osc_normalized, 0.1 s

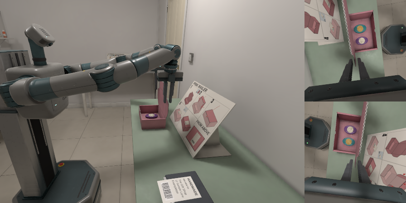R 781 -141 1011, -1 8 -100, 100 9 0, 20. L 757 126 1010, 1 -8 -100, -100 -8 0, 20. Base. Camera 638 -937 1303, 7 93 -35, 100 -6 3

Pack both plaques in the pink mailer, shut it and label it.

[0.002, 0.003, -0.017, 0.000, 0.000, 0.000, 0.71, 0.001, -0.002, -0.019, 0.000, 0.000, 0.000, 0.71, 0.000, 0.000, 0.000]
